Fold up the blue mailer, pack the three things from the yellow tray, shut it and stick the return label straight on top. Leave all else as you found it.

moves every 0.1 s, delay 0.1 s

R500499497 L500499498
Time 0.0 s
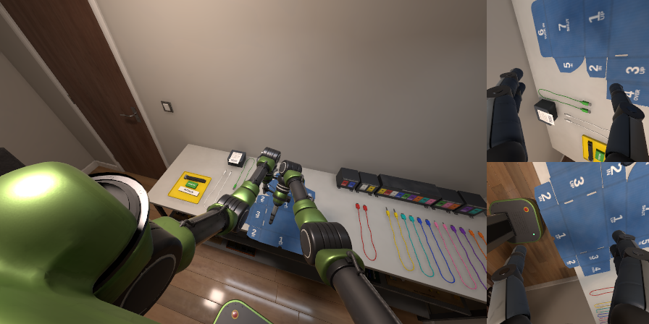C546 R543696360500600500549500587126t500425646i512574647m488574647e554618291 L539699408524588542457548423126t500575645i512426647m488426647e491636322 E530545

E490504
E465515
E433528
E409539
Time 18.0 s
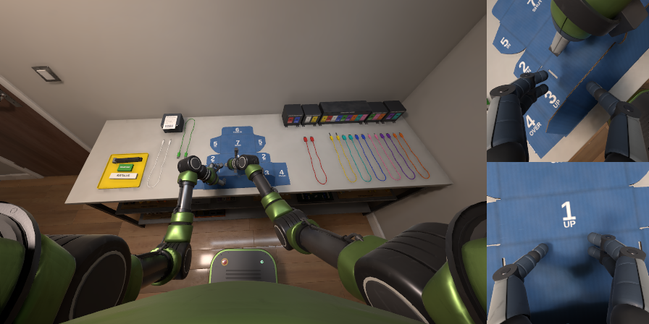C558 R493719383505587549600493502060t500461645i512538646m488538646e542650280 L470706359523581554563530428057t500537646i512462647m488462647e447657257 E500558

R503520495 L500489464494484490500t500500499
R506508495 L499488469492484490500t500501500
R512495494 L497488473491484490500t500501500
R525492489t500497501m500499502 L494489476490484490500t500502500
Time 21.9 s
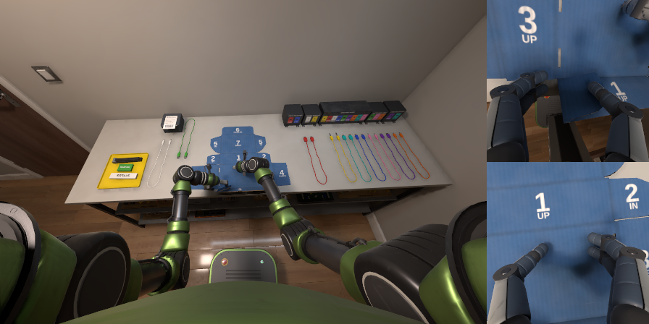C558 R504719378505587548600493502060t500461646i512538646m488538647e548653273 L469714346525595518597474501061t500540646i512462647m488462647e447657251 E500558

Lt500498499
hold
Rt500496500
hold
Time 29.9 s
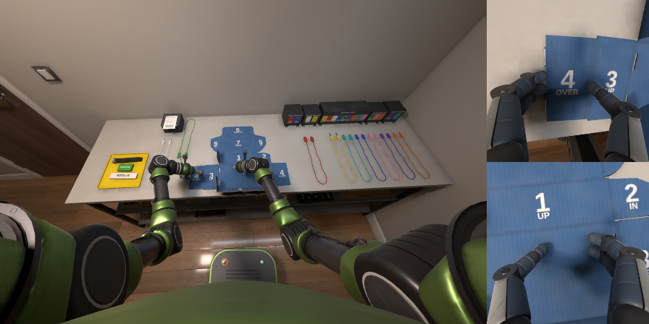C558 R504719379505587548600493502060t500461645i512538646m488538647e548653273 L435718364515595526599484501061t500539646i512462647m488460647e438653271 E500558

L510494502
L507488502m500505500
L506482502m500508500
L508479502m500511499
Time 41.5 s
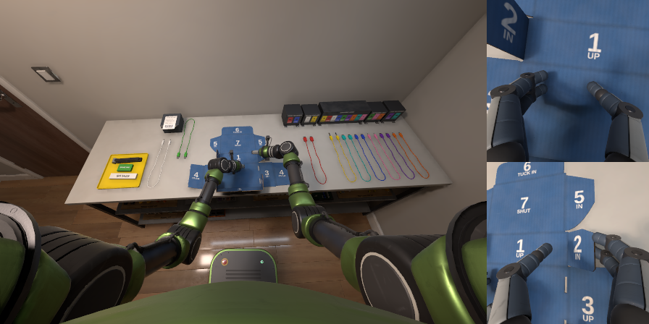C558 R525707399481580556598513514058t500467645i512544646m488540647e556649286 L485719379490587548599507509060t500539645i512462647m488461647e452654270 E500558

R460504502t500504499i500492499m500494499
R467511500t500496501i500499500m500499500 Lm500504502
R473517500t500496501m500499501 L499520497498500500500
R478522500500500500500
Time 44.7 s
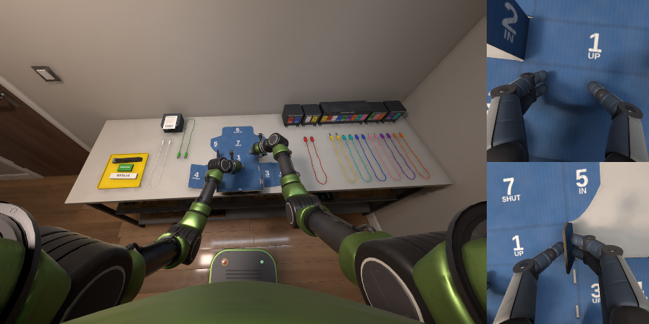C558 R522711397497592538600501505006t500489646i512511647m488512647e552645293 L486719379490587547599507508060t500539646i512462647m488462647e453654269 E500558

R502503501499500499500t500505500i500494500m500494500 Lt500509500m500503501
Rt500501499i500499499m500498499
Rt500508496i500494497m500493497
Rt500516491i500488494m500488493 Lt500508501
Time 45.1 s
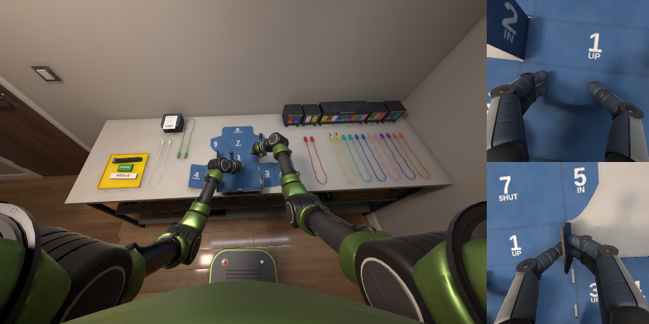C558 R523711397498593537600500505000t500491645i512508646m488509647e552644294 L486719379490587547599507509060t500540645i512462647m488462646e453654269 E500558

Rt500520489i500485493m500484492 Lm500503502
hold
hold
R499497493i500485493 L500521498
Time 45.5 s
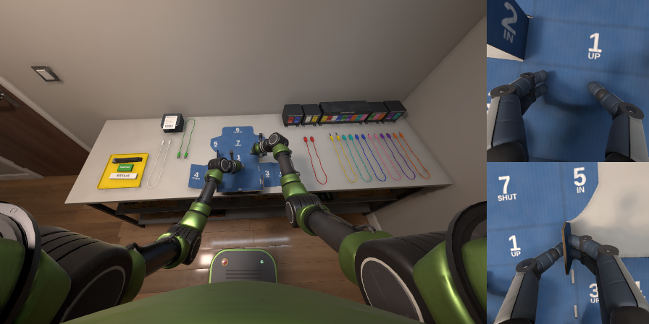C558 R523711397498593537600500505000t500493644i512507646m488508646e552644294 L486719379490588547599507509060t500539645i512462647m488461646e453654269 E500558

R499493484 L500522498
R499493477 L499523498
R500495474
R500500471 Lt500509502
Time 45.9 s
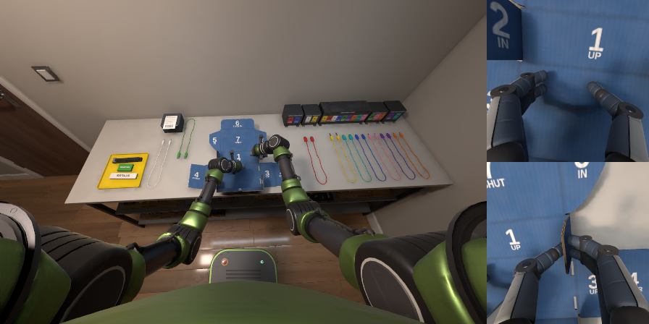C558 R523709392498592538600500505000t500492644i512507646m488508646e552647289 L486719379490588547599507508060t500538645i512462647m488460646e453654269 E500558

R500505471 Lm500505503
R500510471
R500515473 Lt500510502m500506503
R500519476 Lm500506502
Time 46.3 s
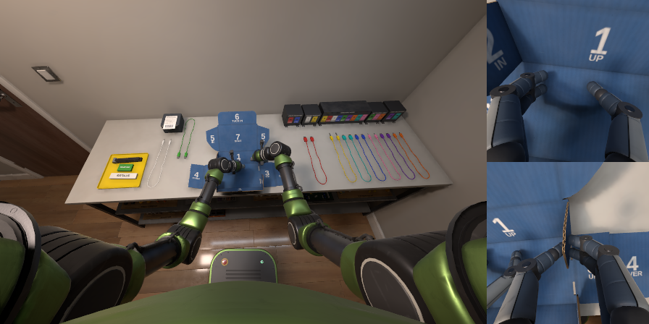C558 R524709383498592539600500505000t500492645i512507645m488507646e553651279 L486719379490588547599507508060t500538646i512462647m488460647e453654270 E500558

R500523481498499501500 Lt500510501
R500525487499498502500 Lm500506502
R500526493499498504500 Lt500511501
R500527497500498505500 Lm500507502
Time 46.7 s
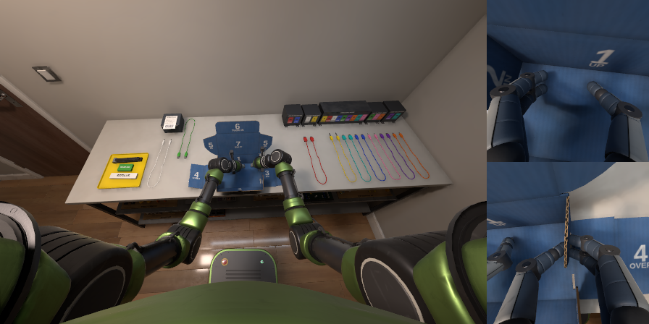C558 R524714378496592540600502506000t500493644i512508645m488506646e554654273 L486719379490587548599507509060t500539646i512462647m488461647e453654270 E500558

R500526500500498505500
R501523501 Lm500506501
Lm500506501
Lt500510500
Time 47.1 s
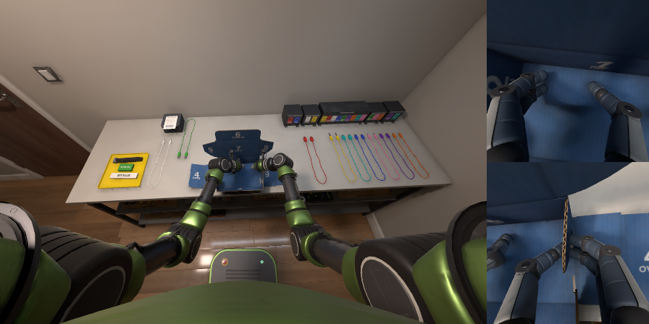C558 R524717378491590542600507507000t500493643i512508645m488506645e555654273 L486719381490587548599507509060t500539646i512462647m488462647e453654272 E500558

R500521501
Lm500506501
L500520497
L500502493
L501481487t500509501
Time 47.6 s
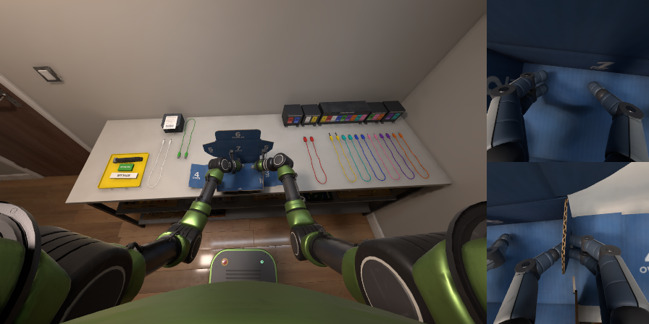C558 R524717377491590542600507507000t500493643i512508645m488506644e555654272 L486719379490587547599507509062t500542646i512462647m488463647e453654271 E500558

L501459484
L501442484t500496500i500503500m500501499
L503448477498499497500t500485498i500508499m500504498
L505461469496498495500t500477496i500514498m500509497
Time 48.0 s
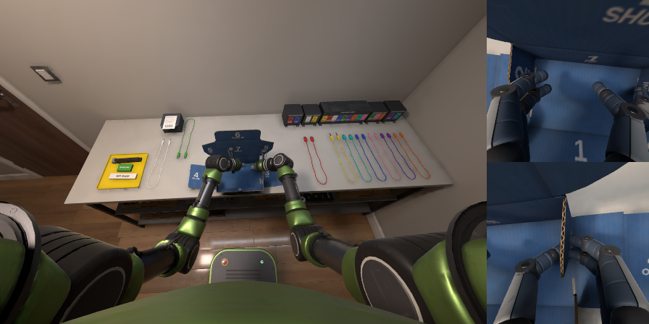C558 R524718376491591541599507508000t500493643i512508645m488505644e555654270 L486705372490588546599506508063t500546646i512463647m488468647e452655263 E500558

L509479459494498491500t500477495i500514497m500510497
L512493450492497488500t500504501i500493501m500491501
L513502444491496486500
L514504442490496485500
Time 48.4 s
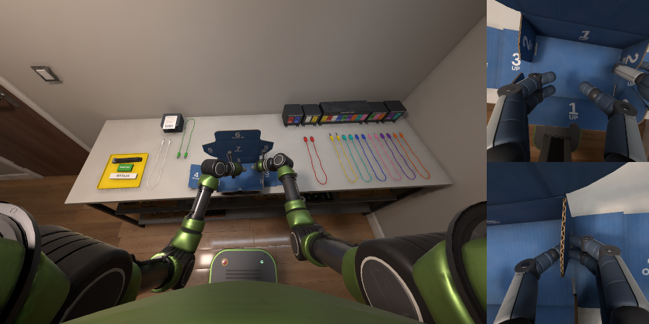C558 R524718376491591541599507508000t500493643i512508645m488505644e555654271 L490697356500592539599496511042t500530644i512470646m488470646e449657253 E500558

L514505442490496485500i500495500
L514507444490496486500t500502500
L511519454492497489500
L507532467495498492500
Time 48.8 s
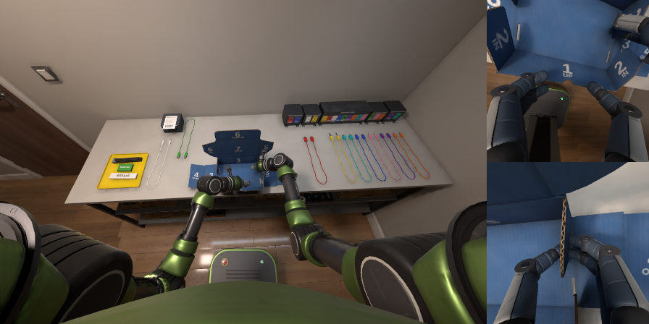C558 R524718377491591541599507508000t500493643i512508645m488505644e555654271 L496699335515595529596480518059t500539646i512462647m488462647e444657237 E500558

L503538485
L501534499
L500520513
R500515498499499500500 L499508521
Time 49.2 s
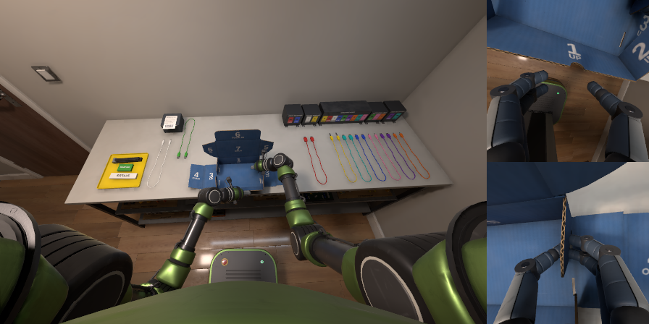C558 R524718377491591541599507508000t500493643i512508645m488505644e555654271 L497711330519595526595475520059t500539646i512462647m488462647e442656230 E500558

R500515496504499501500 L499499526
R501516495510499501500 L499497527
R501516494513499502500 L499496528
R501516493514499502500 L499497526
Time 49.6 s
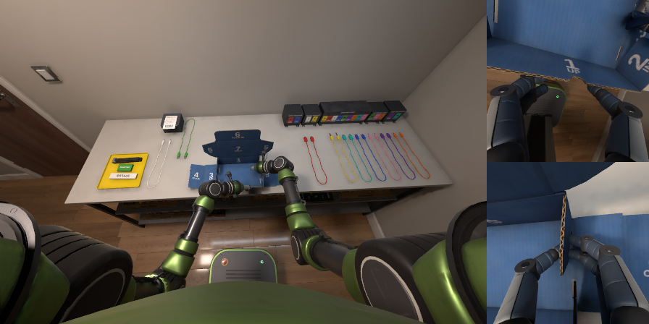C558 R524718376489587549599507509000t500493643i512508646m488505644e556655268 L497711338519595526595475520059t500539646i512462647m488462647e445657237 E500558

R501515494509499502500 L499498518
hold
R501514495500500500500
hold
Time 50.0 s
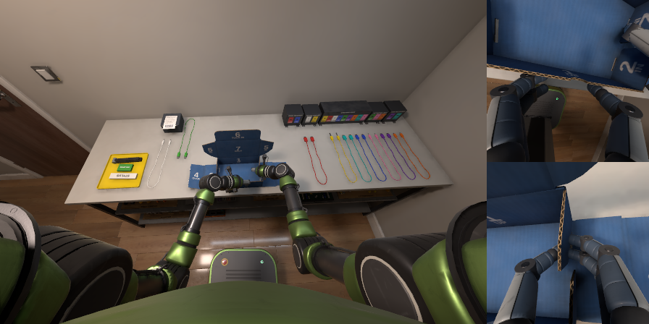C558 R524719376487580559599508510000t500492644i512508646m488505643e556656262 L496710343519595526595475520059t500539646i512462647m488462647e446657242 E500558

hold
R500512495504500500500
R500510494510499500500
R500508494514499501500
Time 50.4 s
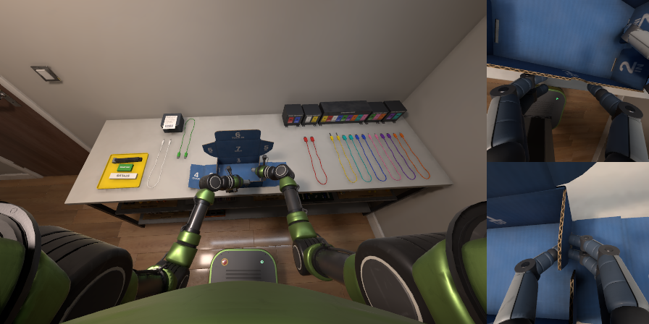C558 R524719375488577563599507511000t500492644i512508646m488505643e557656259 L496710343519595526595475520059t500539645i512462647m488462647e447657242 E500558

R500506494515500501500 Lt500501500
R500506494511500500500
R500505495 L497499499
L481492492
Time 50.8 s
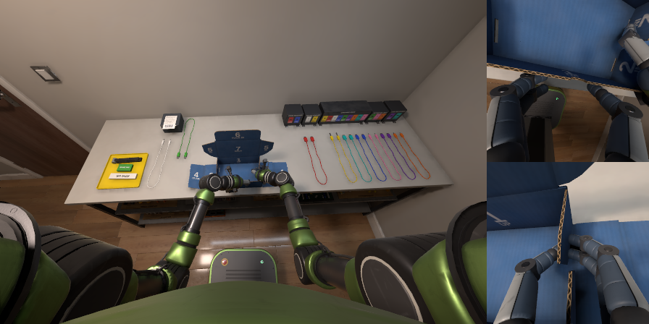C558 R524718375487569571599506512000t500492644i512508647m488505644e557657255 L496710343519595526595475520060t500539645i512462647m488462647e446657242 E500558

L462484485t500502500i500499500m500499500
L448480485500501500500t500501500
R499506496504500501500 L443480493501504500500t500502500i500498500m500498500
L441481505501507500500t500501500i500498500m500498500
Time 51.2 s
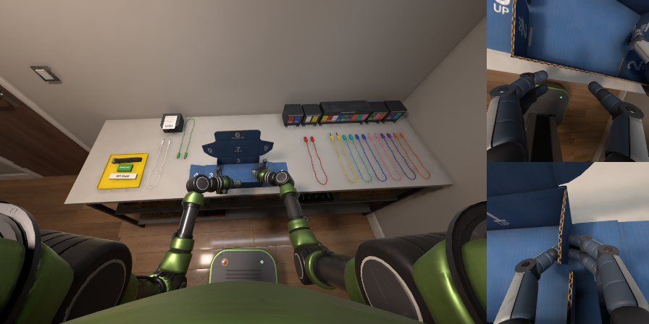C558 R524718375487570571599506512000t500492644i512508647m488505644e557657255 L480704339520594526595475518062t500541645i512461647m488461647e447656235 E500558

L440482513502508501500t500502500i500497500m500497500
L440483517502509501500
R500506496 L440484518502509501500t500503500i500497500m500497500
L442488520501508500500
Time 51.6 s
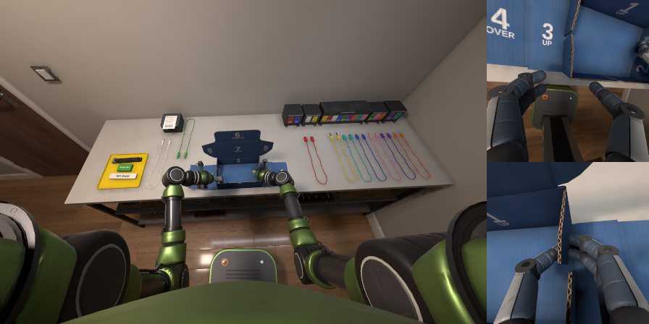C558 R524718375487570571599506512000t500492644i512508647m488505644e557657255 L462698343523594527596474509066t500542645i512459647m488459647e448657241 E500558

L445494523501507500500t500504500i500496500m500496500
L451506528501504499500
L457517534500501498500t500504500i500496500m500496500
L462527538500498498500i500497500
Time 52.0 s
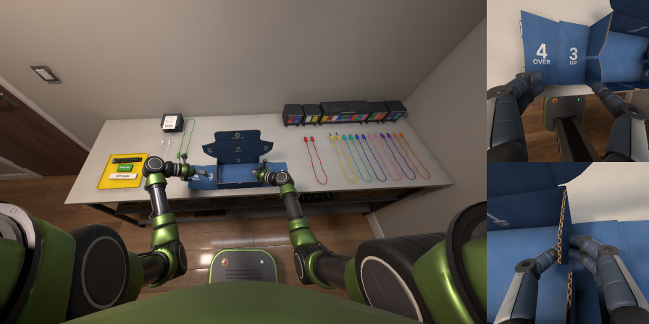C558 R524718374487570571599506512000t500492644i512508647m488505644e557657255 L443697352526593527596473501073t500546645i512455647m488455647e444656255 E500558

L467533539500496498500t500503500i500497500m500497500
L478540533500496498500
L490542524t500501500
L498530513
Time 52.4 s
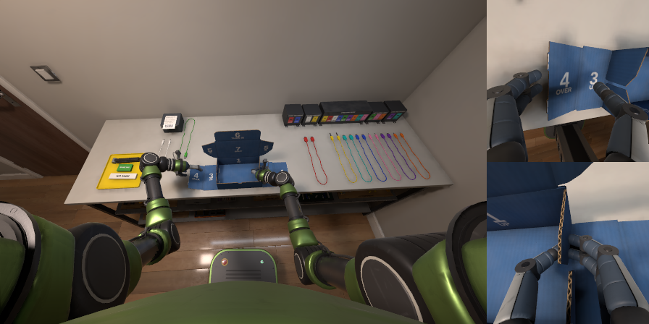C558 R525718374487570571599506512000t500492644i512508647m488505644e557657254 L432710365528592527595469505079t500549645i512453647m488453647e436653270 E500558

L501514505500499500500
hold
hold
hold
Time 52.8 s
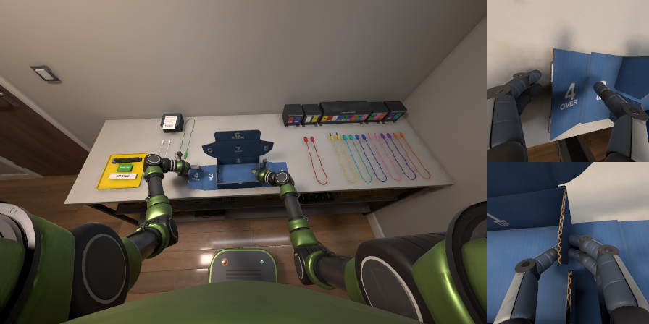C558 R524718374487570571599506512000t500492644i512508647m488505644e557657254 L432716368529592527595469506079t500549645i512452647m488452647e434651275 E500558

L501500499
hold
L501499497
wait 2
L501499499
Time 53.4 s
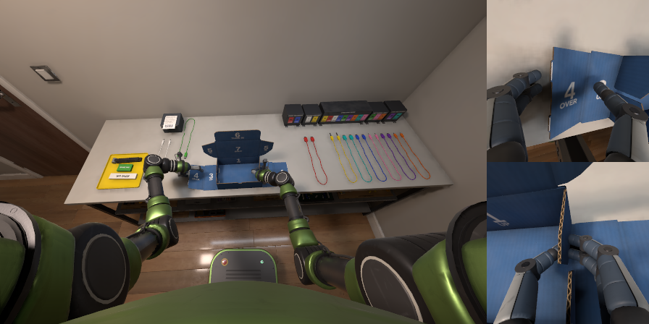C558 R524718374487570571599506512000t500492644i512508647m488505644e557657254 L432716367528592527595469506079t500549645i512452647m488452647e434651274 E500558

hold
hold
R500504496t500521488i500483491m500486494 L513497501501500495500
R500502496t500522488 L525496502502500490500t500501500i500498500m500498500
L529494502502499485500
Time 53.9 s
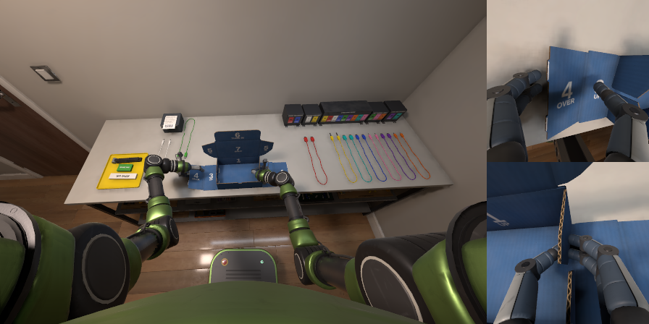C558 R524718374487570571599506512000t500492644i512508647m488505644e557657254 L436715367533590528593464505080t500549646i512452647m488452647e435652274 E500558

Rm500485494 L525493502501499483500t500502500i500497500m500497500
L520492502501500481500t500502500m500498500
L518492501501500480500t500503500i500498500m500497500
L517491501502500480500i500498500
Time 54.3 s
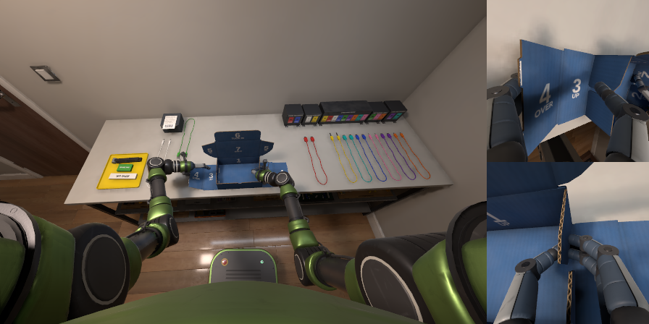C558 R524718374487569571599506512000t500492644i512508647m488505644e557657254 L443713368550582529585447505084t500551646i512449647m488449647e434651275 E500558

L515489501502500482500i500499500
L511492501501500488500
L507496499m500501500
L503499499500500498500
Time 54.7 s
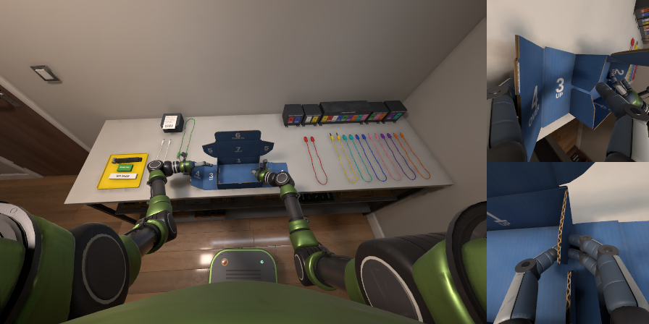C558 R525718374487569571599506512000t500492644i512508647m488505644e557657254 L448709369564570530573431505089t500553646i512447646m488446647e433650278 E500558

L502500499
L502500499i500502500m500503500
Rt500521489i500484492m500487495 L502499499500500499500t500502500m500502500
R500502498t500518491i500486494m500489496 L502495499501500497500
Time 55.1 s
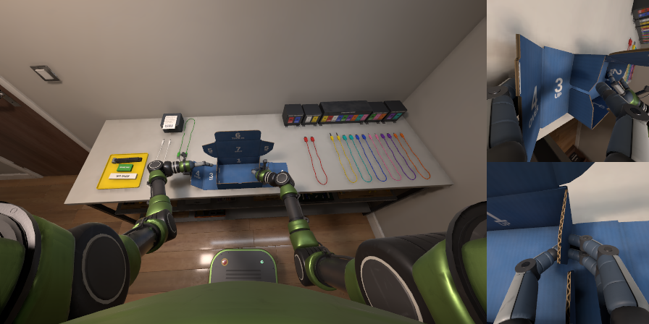C558 R525718374487569571599506512000t500492644i512508647m488505644e557657253 L448709369565569530572431505089t500553646i512447646m488446646e432649278 E500558

Rt500516492i500488494m500491496 L503490499502499494500t500503500i500500501
Rt500515493i500489495m500492497 L503486499503498492500m500501501
R500501498t500514494 L503485498502498491500t500502500i500499501m500500501
Rt500513494i500490495m500493498 L503485498502498490500
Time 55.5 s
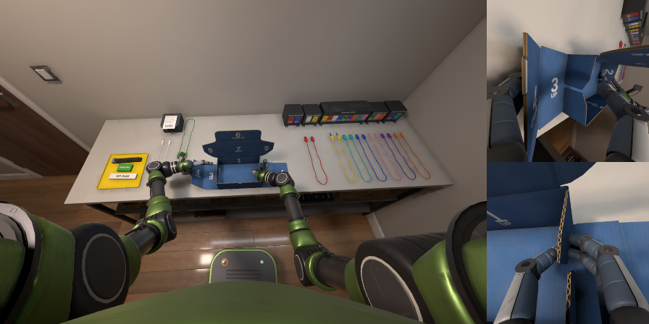C558 R525718374487569571599506512000t500491645i512508647m488505644e557657253 L449706369569564533567426504094t500555646i512445647m488444646e432650277 E500558

L503486498502498491500m500503501
Rt500512494m500494498 L503491498
L503495498501499497500i500502500m500505501
Lm500506501
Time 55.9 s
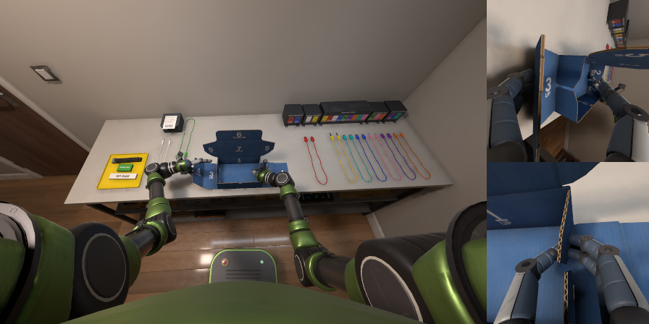C558 R524718374487569572599506512000t500491645i512509647m488505644e557657253 L449701369574557536560420504096t500556646i512444647m488442646e432650276 E500558

Ri500490496 L503500499500500499500i500502500
L502500499m500507501
Rt500511495 Lm500507501
Lm500507501
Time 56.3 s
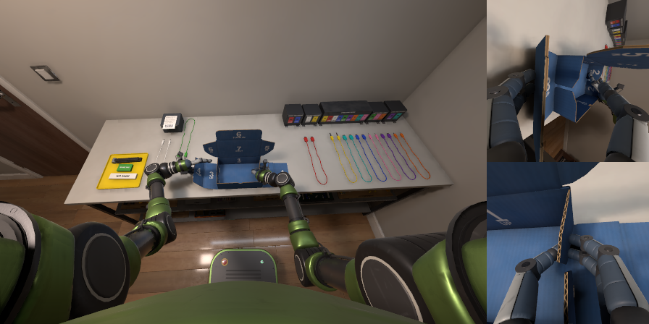C558 R524718374487569572599506512000t500491645i512509647m488505644e557657253 L449701369574556536559419504095t500556646i512445647m488443646e432650276 E500558

Lm500507501
Li500500499
R500502498503500500500i500491496m500495499 Lm500507501
R500501498504500500500t500510496 Li500499500
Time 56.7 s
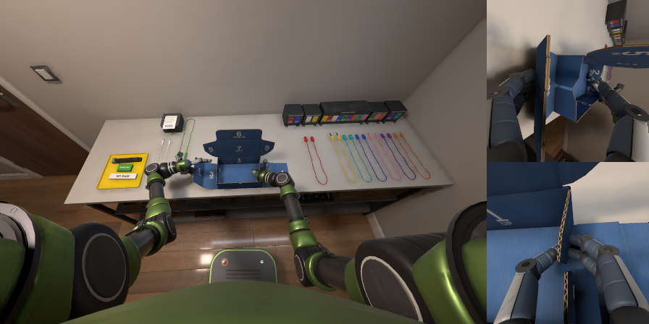C558 R524718374487569572599506512000t500491645i512509647m488505644e557657253 L449701369574556536559419504094t500556646i512445646m488444647e432650276 E500558

R500501498505500500500t500509496i500492496m500496499
hold
Ri500492497
Ri500493497
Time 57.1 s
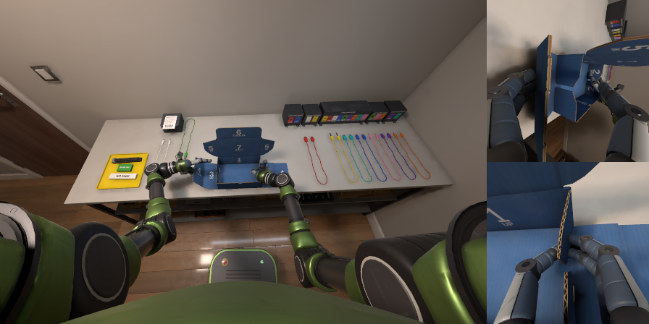C558 R524717374487567573599506512000t500491645i512509647m488505645e557657253 L449701369575556536559419503094t500556646i512444647m488445647e432650276 E500558

hold
R500502498502500501500 Lm500506500
hold
Rt500508496
hold
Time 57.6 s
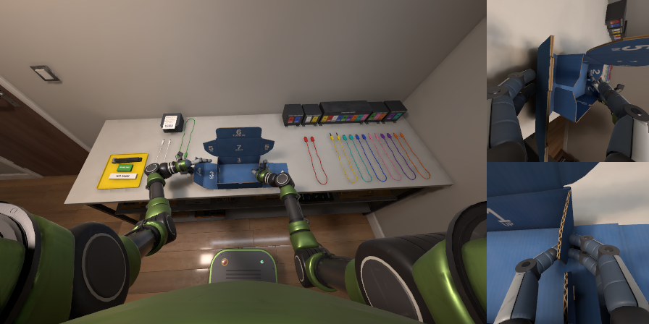C558 R524717374487567573599506512000t500491645i512509647m488505645e557657253 L449701369575556536559419504094t500556646i512444647m488446646e432650276 E500558

Rt500511495i500491496m500494498 L504496499501499497500t500502500i500498500m500502501
Rt500513493i500489495m500492497 L507487499504496492500m500501501
Rt500514493 L509480499506492487500t500503500i500498500m500499501
L512478499508488485500i500498500m500500501
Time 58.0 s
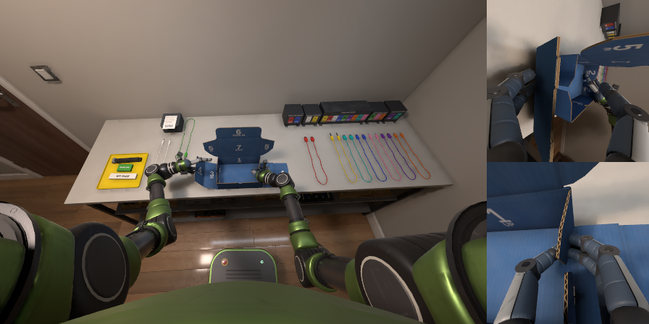C558 R524717374487567573599506512000t500491645i512509647m488505644e557657252 L450698369576551540554416503097t500558646i512443647m488444647e433651275 E500558

Rt500513494 L514481499508486485500m500500501
L517487499508485487500
L519494499508483488500t500499500i500501500
L520501500508482489500t500495500i500504500m500504500
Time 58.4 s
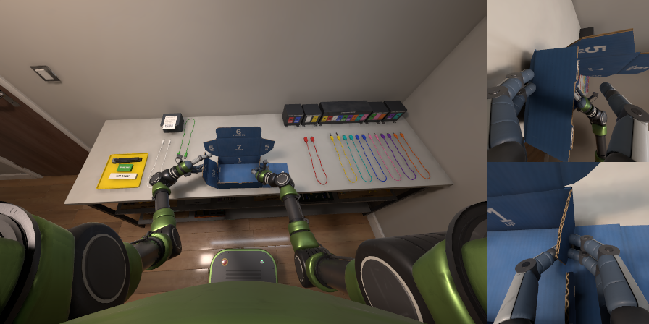C558 R524717374487567573599506512000t500491645i512509647m488505644e557657253 L455691370575533557539408502100t500559646i512441647m488443647e437654267 E500558

L520505500507482490500t500493501i500506501m500505501
L517506501506483491500m500504500
L514506501505486492500t500495500i500504500m500504500
L510506501504489494500i500503500m500504500
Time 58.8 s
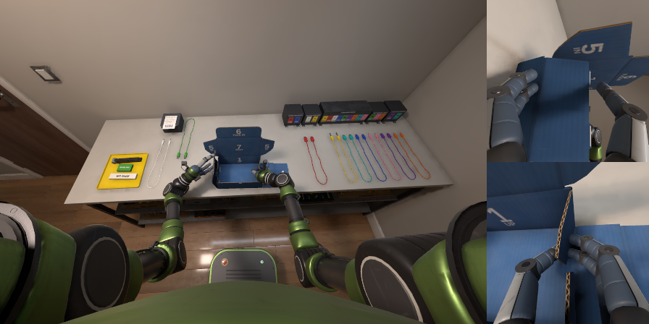C558 R524717374487567573599506512000t500491645i512509647m488505644e557657253 L460693371564520574528404502089t500553646i512447647m488446647e443656258 E500558

L506506501503492496500t500496500i500504500m500504500
L503506501502494498500t500494500i500506500m500506500
L501506501501496499500t500493500i500506500m500507500
L501506501t500492499i500507499m500508500
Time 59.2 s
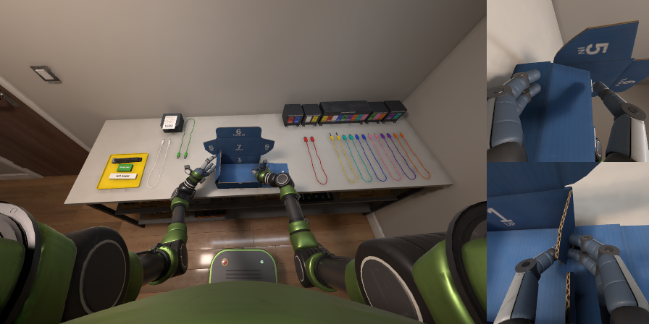C558 R524717374487567573599506512000t500491645i512509647m488505644e557657253 L462695371557514581523403501078t500547646i512452647m488451647e444656257 E500558

L501506501500499502500t500491499i500508499m500509500
L502506501500500505500t500502500i500500499m500501500
R500503498 L502507501500500507500t500503500i500501500m500501500
L502507501499501508500i500499500
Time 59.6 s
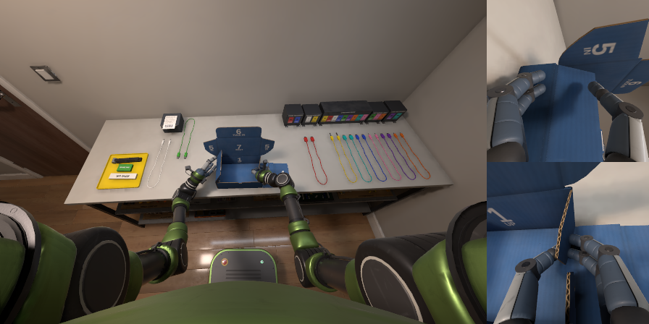C558 R524717374487567573599506512000t500491645i512509647m488505644e557657253 L462697372556517581527404501067t500542646i512458646m488458647e444656257 E500558

R500504498 L502508501499501509500t500498500i500501500m500501500
L503508501499502510500t500493499i500505500m500504500
R500505498 L503507500499502509500t500487498i500509499m500508499
Lt500485498i500511499m500511499
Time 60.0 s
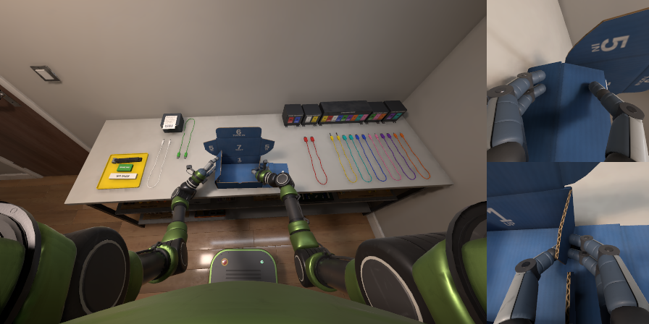C558 R524717374487567573599506512000t500491645i512509647m488505644e557657253 L463701373555524580538407502063t500540645i512460646m488459647e444656258 E500558

Lt500492499i500507499m500508499
L500500500t500500501i500501500m500503500
R499504498 Lt500505501i500497501m500499500
Lt500507501i500496501m500498500
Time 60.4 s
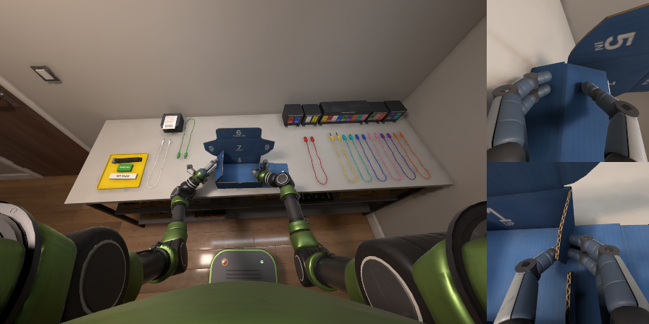C558 R525718374487567573599506512000t500491645i512509647m488505644e557657253 L463701373555526580541409502047t500531644i512467645m488466646e444656258 E500558

Li500496501m500497501
Lt500508501i500495501m500495501
Lt500507500i500496500
L501499500t500507501m500497500
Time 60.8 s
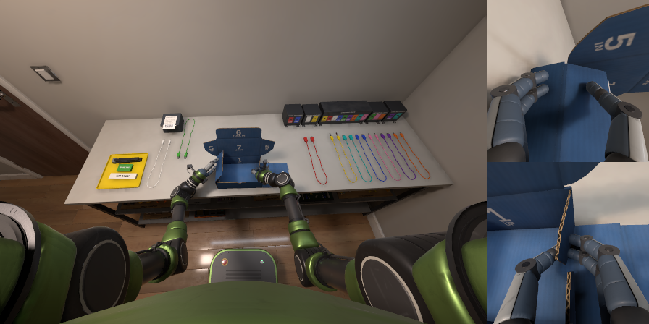C558 R524718374487567573599506512000t500491645i512509647m488505644e557657253 L463701373555526580540409502059t500539645i512462647m488462647e444656258 E500558

Ri500490496
Lt500503500
R500500499500500500500 L500500499t500501500
hold
